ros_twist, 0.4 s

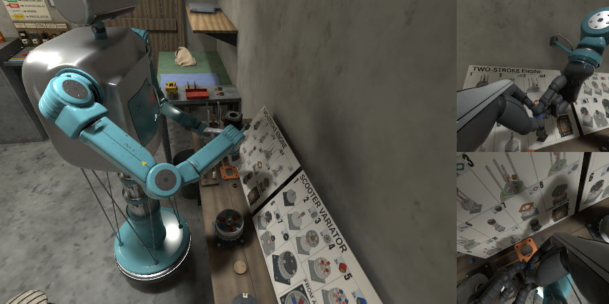R 434 23 163, -37 77 -52, 45 -34 -82, 1, tips 15 35 124, 16 59 125, 6 44 67. L 426 37 162, 46 -67 -58, -88 -28 -38, 5, tips 16 -33 125, 16 -62 126, 7 -44 66. Base. Camera 445 -732 836, -1 75 -66, 100 6 6

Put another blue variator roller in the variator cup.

right_twist: {linear: {x: 0.000, y: 0.000, z: 0.000}, angular: {x: 0.00, y: 0.00, z: 0.00}}
right_gripper: {position: 0.000}
right_thumb: {thumb_x: 0.000, thumb_y: 0.000, thumb_z: 0.000}
right_index: {index_x: 0.000, index_y: 0.000, index_z: 0.000}
right_middle: {middle_x: 0.000, middle_y: 0.000, middle_z: -0.004}
left_twist: {linear: {x: 0.000, y: 0.000, z: 0.000}, angular: {x: 0.00, y: 0.00, z: 0.00}}
left_gripper: {position: 0.009}
left_thumb: {thumb_x: -0.001, thumb_y: 0.014, thumb_z: 0.002}
left_index: {index_x: -0.001, index_y: -0.017, index_z: 0.002}
left_middle: {middle_x: 0.000, middle_y: 0.000, middle_z: 0.000}
cmd_vel: {linear: {x: 0.000, y: 0.000}, angular: {z: 0.000}}
